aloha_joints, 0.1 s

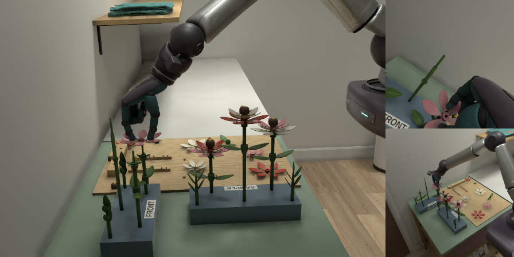R joints 9 49 35 81 -64 29 59, 693 147 194, 1 7 -100, 100 0 0, 15, tips 15 26 125, 15 66 126, 7 44 69, -10 41 61, -22 40 55. Torso joints 711. Base. Camera 572 1075 532, 0 -94 -33, -100 1 -4
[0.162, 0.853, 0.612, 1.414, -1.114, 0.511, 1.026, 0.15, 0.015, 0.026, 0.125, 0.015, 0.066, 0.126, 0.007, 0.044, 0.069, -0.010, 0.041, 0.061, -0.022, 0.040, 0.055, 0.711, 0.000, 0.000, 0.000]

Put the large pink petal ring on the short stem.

[0.150, 0.858, 0.597, 1.419, -1.126, 0.499, 1.047, 0.00, 0.015, 0.035, 0.123, 0.016, 0.057, 0.124, 0.007, 0.044, 0.069, -0.010, 0.041, 0.061, -0.021, 0.040, 0.055, 0.711, 0.000, 0.000, 0.000]
